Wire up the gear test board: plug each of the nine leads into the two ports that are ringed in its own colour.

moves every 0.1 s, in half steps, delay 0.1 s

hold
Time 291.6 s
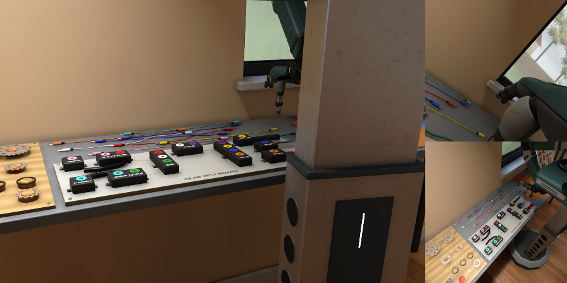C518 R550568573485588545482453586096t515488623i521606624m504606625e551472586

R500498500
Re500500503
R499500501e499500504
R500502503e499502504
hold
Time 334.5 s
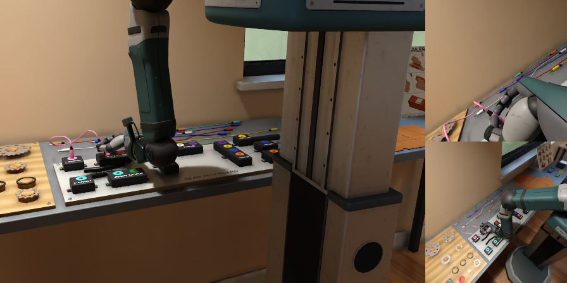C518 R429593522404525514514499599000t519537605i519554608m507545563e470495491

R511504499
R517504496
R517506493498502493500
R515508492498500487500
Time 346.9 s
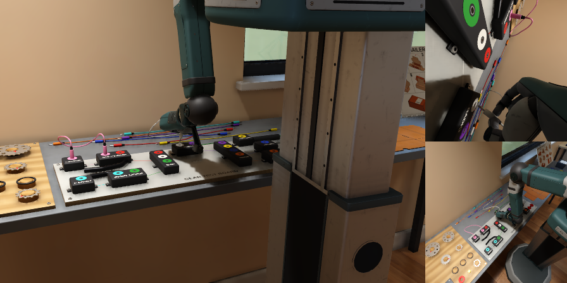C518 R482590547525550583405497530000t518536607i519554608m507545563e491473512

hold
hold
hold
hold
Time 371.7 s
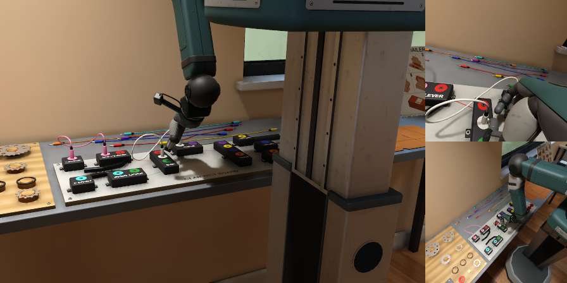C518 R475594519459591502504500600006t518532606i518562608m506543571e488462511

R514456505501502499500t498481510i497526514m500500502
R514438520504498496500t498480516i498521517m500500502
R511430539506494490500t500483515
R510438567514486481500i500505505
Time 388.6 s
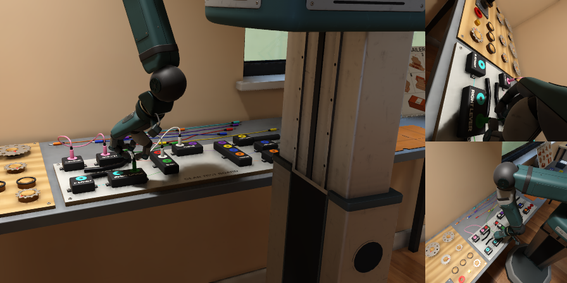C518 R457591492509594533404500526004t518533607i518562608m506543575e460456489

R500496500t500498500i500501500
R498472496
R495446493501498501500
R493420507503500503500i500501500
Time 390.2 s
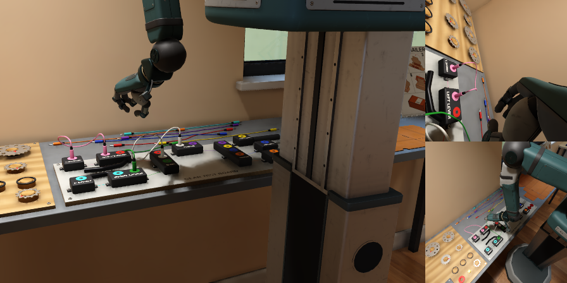C518 R453571520500590544413479544007t518531607i518563608m507543575e472440497

B491500500
B476500499
B460500499
R509498502 B449500499
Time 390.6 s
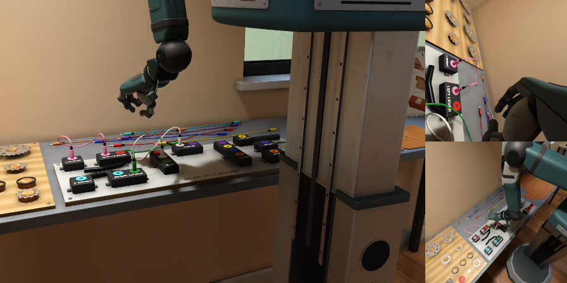C518 R461571523501590544413479544007t518531607i518563608m507543575e480440500

B446500499
B451500499
B463500499
B479500499
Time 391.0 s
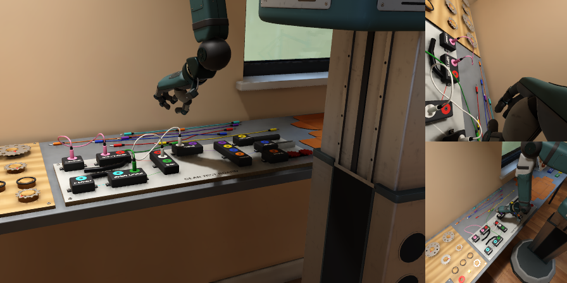C518 R481571531500590544413479544007t518531607i518563608m507543575e500440507

hold
hold
hold
hold
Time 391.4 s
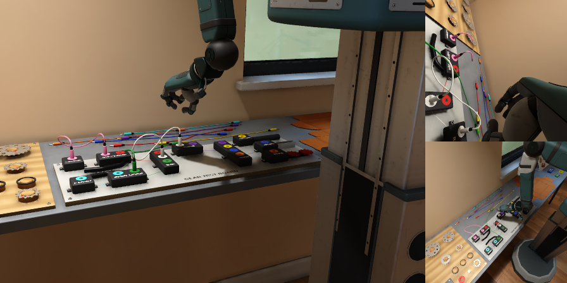C518 R482571531501590544413479544007t518531607i518563608m507543575e501440508

hold
hold
hold
hold
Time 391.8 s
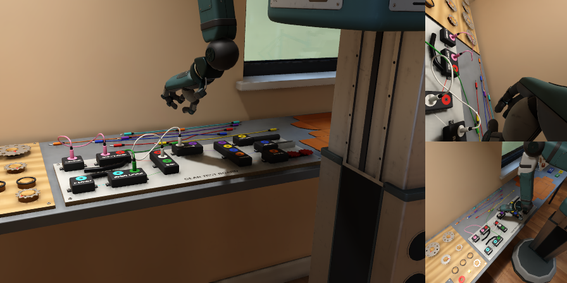C518 R482571531501590544413479545007t518531607i518563608m507543575e501440508

hold
R496502526493508502500
R489506555486516504500
R484510579479524506500
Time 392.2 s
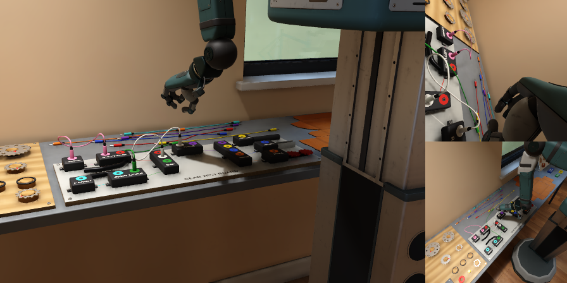C518 R482571535501591541415479548007t518531607i518563608m507543575e502440509

R483512595475530507500
R480518608472532507500
R480526613471534509500
R484548600475530507500
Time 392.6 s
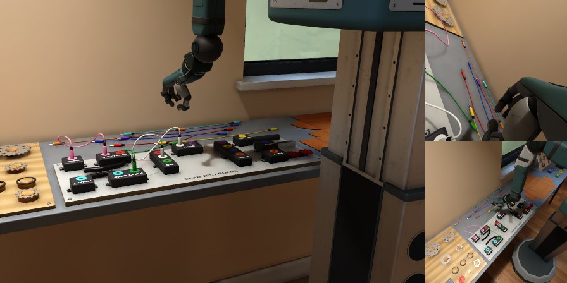C518 R477576557503598520431488571007t518531607i518563608m507543575e508441514

R487566582482522505500
R492578552490512502500
R496576526
R499566513501502501500
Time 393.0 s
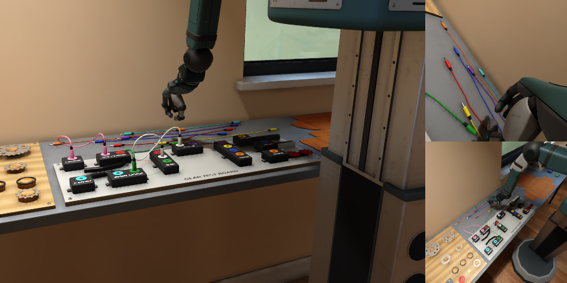C518 R475591569503599510439494579007t518531607i518563608m507543575e510457518

R501552508
R499530504
R500510500500500500500
hold
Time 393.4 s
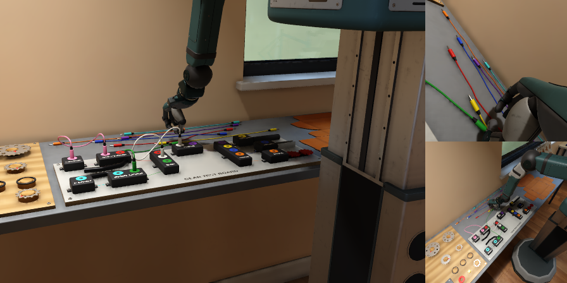C518 R475598571503599511440493579007t518531607i518563608m507543575e510465518

hold
R500518500
R497538500
R499546499
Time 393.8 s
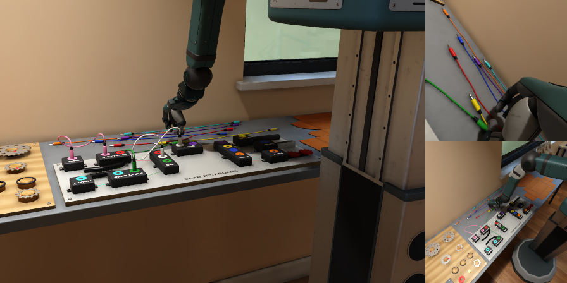C518 R475602571503599510440493579007t518531607i518563608m507543575e510469518

R499540499
R501532499
R500522500t500505500i500495500
hold
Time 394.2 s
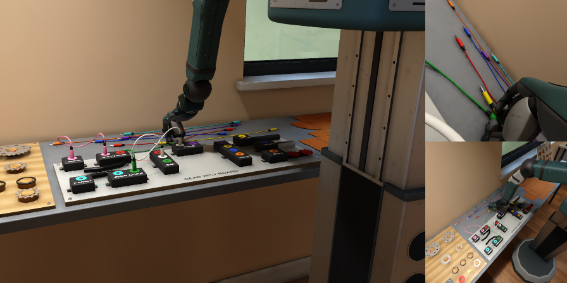C518 R474608571502599511440493579006t518532607i518562608m507543575e510476517

Ri501495500
Ri501495500
hold
R501504496t500497499i499500500
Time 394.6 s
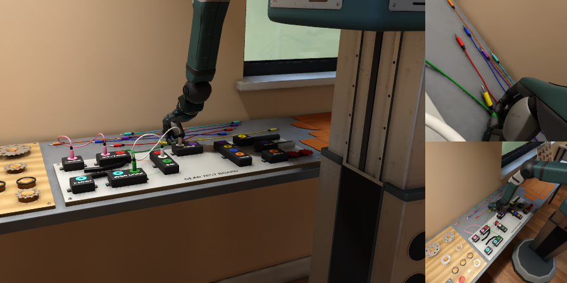C518 R474608571502599511440493579000t518536607i519557607m507543575e510476517

Rt501505496i501494497m500500498
Rt502513492i503487492m500500497
R501502499t502519489i503483489m500500497
R501496499i504484490m500500497
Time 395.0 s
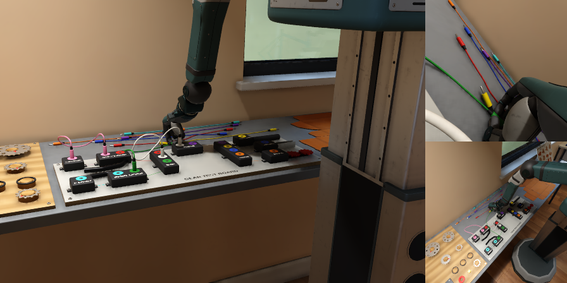C518 R474609571502599511440493579000t518537605i519556607m507544572e510476517

R501490499i504483490m500500497
R500482500i503483489m500500497
R500474500t502517490m500500497
R501460499i504483488m500500497
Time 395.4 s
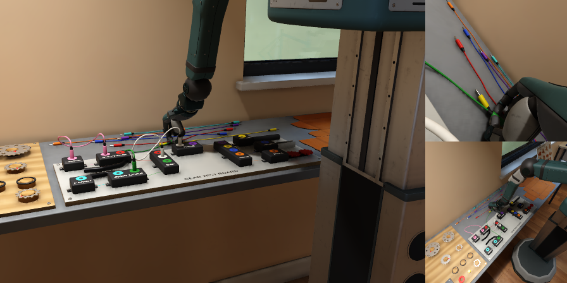C518 R474605570502599511440493579000t518538605i519555608m507544568e510472517

R504442496500502503500
R508422491499506504500m500500497
R512406484498508506500
R517392475496514510500
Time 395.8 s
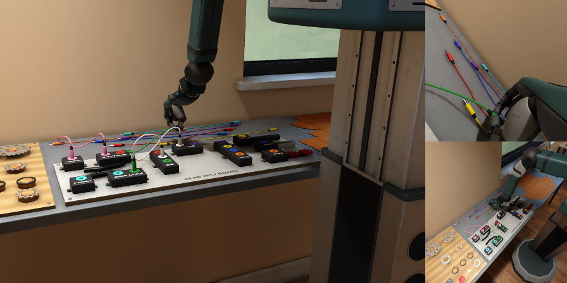C518 R476590568500599510443491581000t518538605i519555608m507544565e510456518

R523388467495520517500m500501498
R531406458493532529500
R537432450491542537500
R538462448489544543500
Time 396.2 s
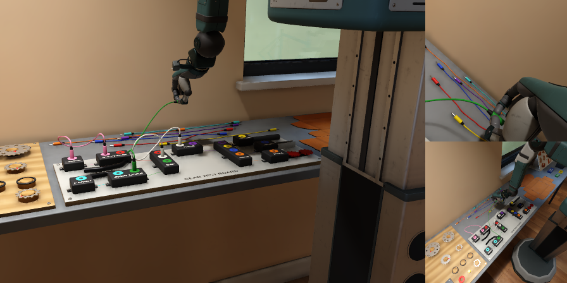C518 R481570560483598508463486592000t518538605i519555608m507545563e513437515

R538482448489544543500
R538496448489544546500
R537504450489542546500
R535508451490538542500
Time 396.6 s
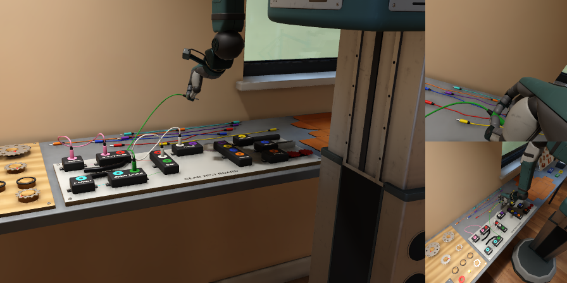C518 R488568549455589510498488599000t518538605i519555608m507545563e515438517

R533510454491532537500
R529516459495522527500
R523520465495514517500
R514514478498508509500
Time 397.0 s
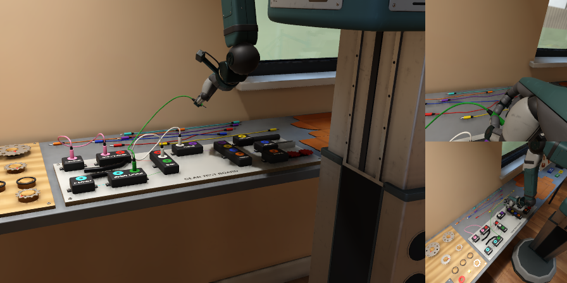C518 R494570541439578515518495598000t518538605i519555608m507545563e515446519

hold
hold
R500500500500500500500
hold
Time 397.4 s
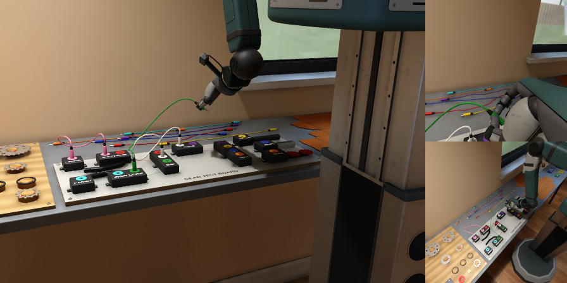C518 R494571540438577516519495598000t518538605i519555608m507545563e515447519

hold
hold
B502500500
B510500497
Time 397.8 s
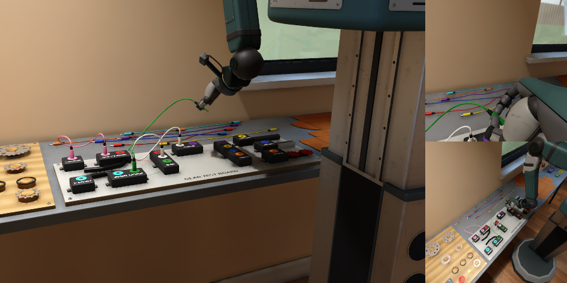C518 R494571540438577516519495598000t518538605i519555608m507545563e515447519

B525500492
B540500487
B551499484
B554499483
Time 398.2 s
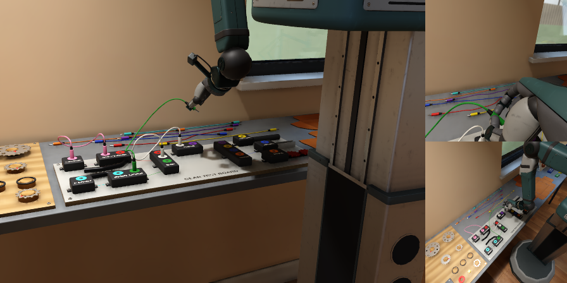C518 R485571537439577517521495598000t518538605i519555608m507545563e508447517

B550499485
B538500489
B523500493
hold
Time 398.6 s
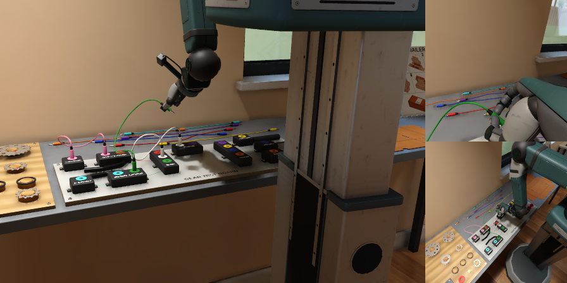C518 R470571534440577520526495597000t518538605i519555608m507545563e490447513

hold
hold
hold
hold
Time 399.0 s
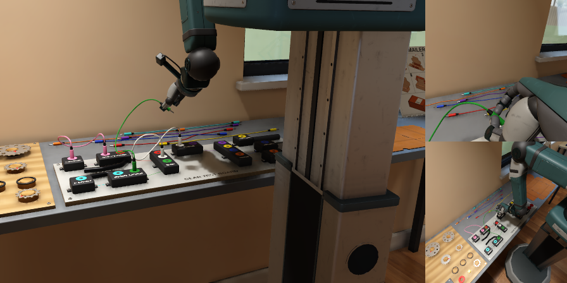C518 R471571535440577520526495597000t518538605i519555608m507545563e490447513

hold
hold
hold
hold
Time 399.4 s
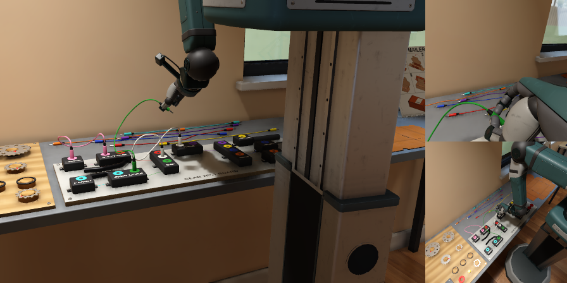C518 R471571535440577520526495597000t518538605i519555608m507545563e490447513

hold
hold
hold
hold
hold
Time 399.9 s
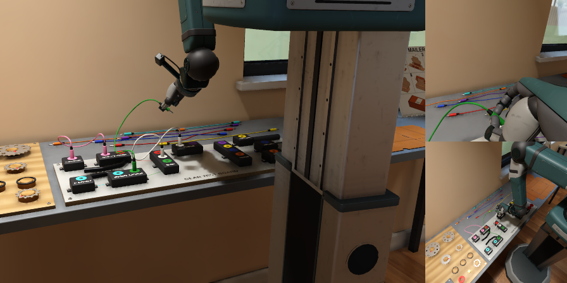C518 R470571535440577520526495597000t518538605i519555608m507545563e490447513

hold
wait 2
R502500486504506511500
R504502469507512525500
R504502456512514537500
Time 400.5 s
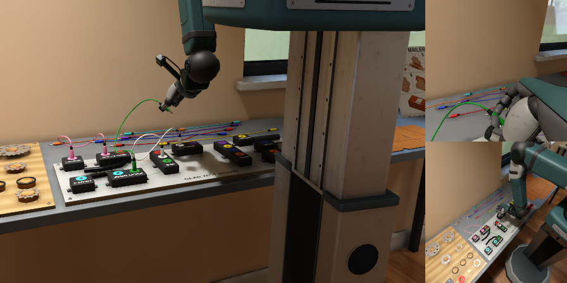C518 R471571533436574523528495596000t518538605i519555608m507545563e490449513

R505504449514514544500
R503508442514514550500
R505516440513510554500
R503538442512506553500
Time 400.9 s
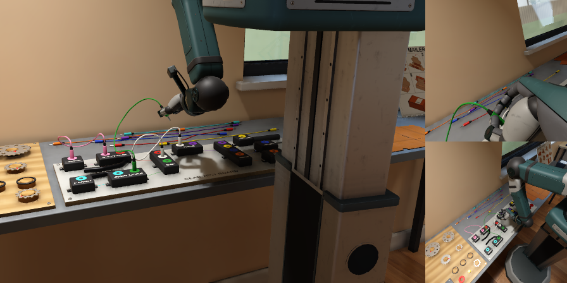C518 R471571522419547535539498592000t518538605i519555608m507545563e487467513

R504558447508504545500
R503570463505500528500
R503570479502500513500
R501562490
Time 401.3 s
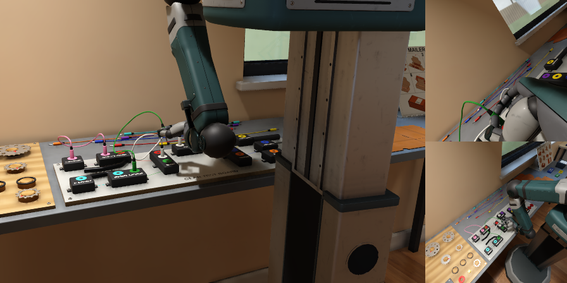C518 R472584513410521539540504591000t518538605i519555608m507545563e486497505

R501548493499500501500
R500528497500500500500
hold
hold
